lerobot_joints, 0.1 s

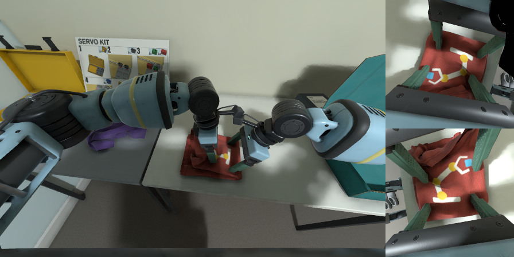R joints 113 53 -84 121 89 -66 -16, 458 -137 24, 5 43 -90, 99 -13 0, 95. L joints 121 10 -87 93 89 -78 -15, 481 -72 44, -3 -25 -97, -99 13 -1, 95. Torso joints 274. Base. Head 0 49. Camera 231 0 422, 66 0 -75, 0 -100 0
{"right_j1.pos": 112.9, "right_j2.pos": 53.1, "right_j3.pos": -84.5, "right_j4.pos": 121.3, "right_j5.pos": 88.5, "right_j6.pos": -65.5, "right_j7.pos": -16.4, "right_grip.pos": 87, "left_j1.pos": 120.8, "left_j2.pos": 9.9, "left_j3.pos": -87.2, "left_j4.pos": 92.8, "left_j5.pos": 89.1, "left_j6.pos": -78.2, "left_j7.pos": -15.2, "left_grip.pos": 86, "t1.pos": 274.4, "forward.pos": 0.0, "left.pos": 0.0, "turn_left.pos": 0.0, "pan.pos": 0.0, "tilt.pos": 48.7}

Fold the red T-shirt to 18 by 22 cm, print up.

{"right_j1.pos": 112.6, "right_j2.pos": 52.9, "right_j3.pos": -84.8, "right_j4.pos": 120.9, "right_j5.pos": 88.6, "right_j6.pos": -65.6, "right_j7.pos": -16.5, "right_grip.pos": 87, "left_j1.pos": 120.5, "left_j2.pos": 9.9, "left_j3.pos": -87.6, "left_j4.pos": 92.6, "left_j5.pos": 88.7, "left_j6.pos": -78.2, "left_j7.pos": -14.9, "left_grip.pos": 86, "t1.pos": 274.2, "forward.pos": 0.0, "left.pos": -0.1, "turn_left.pos": 0.0, "pan.pos": -0.1, "tilt.pos": 48.7}
